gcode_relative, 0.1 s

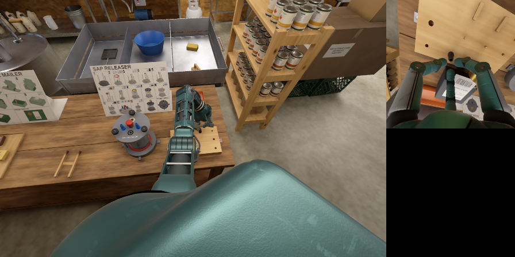R 382 -424 102, -1 0 -100, 75 66 -1, 19, tips 0 -18 152, 15 9 152, -15 9 152. Base. Head -46 57. Camera 78 -50 821, 37 -39 -84, -72 -69 0

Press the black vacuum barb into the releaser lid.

G91 G1 X-0.4 Y0.3 Z-6.9 A0.0 B0.0 C0.0 S18.9
